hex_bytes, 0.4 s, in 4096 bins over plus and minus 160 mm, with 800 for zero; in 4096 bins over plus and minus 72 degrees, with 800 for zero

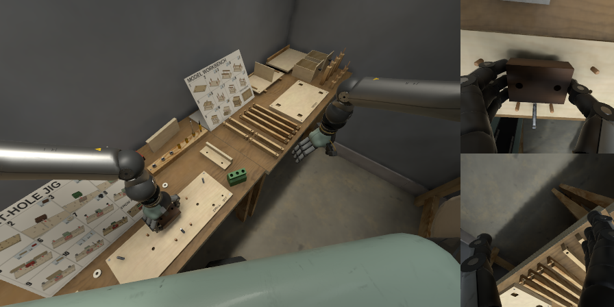R 354 614 451, 0 100 0, -99 0 -16, 126, tips 0 -75 145, 23 74 147, 0 74 147, -23 74 147. L -239 671 210, 1 100 0, 65 0 76, 74, tips 0 48 145, 23 -44 147, 0 -44 147, -23 -44 147. Base. Head -9 53. Camera 735, 0 80 59, 100 0 0

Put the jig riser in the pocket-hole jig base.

8008008008008008000008008008008008008008008008008008008007F87FA86B800800800875800800800800800800800800800800800800800800800800800
